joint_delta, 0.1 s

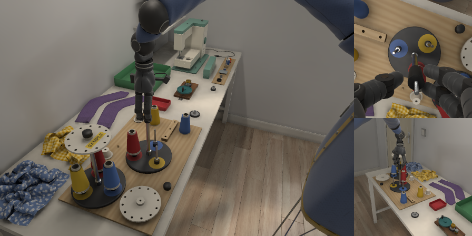R joints 122 3 -122 96 -57 29 62, 738 124 981, 0 -1 -100, -50 87 0, 29, tips 0 -26 176, 15 25 178, -15 25 178. Torso joints 627. Base. Camera 223 684 1503, 45 -67 -58, -81 -58 4

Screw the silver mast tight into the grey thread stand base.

R527483460504553520252501t500500500i500501499m500500500 T499 B500500500
